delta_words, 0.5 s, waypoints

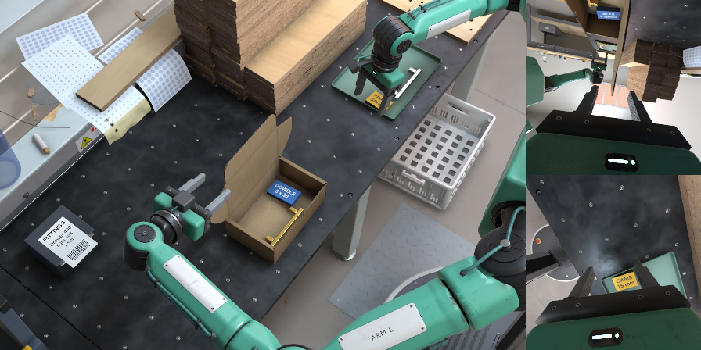R 245 1362 1100, -15 98 -11, -62 -1 79, 74. L -126 1205 748, 57 26 78, -81 0 59, 56. Base. Camera 2308, -2 84 54, 100 2 0

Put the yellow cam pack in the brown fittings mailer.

R right 36 down 7 away 53 ccw 13 open 4 B500500500
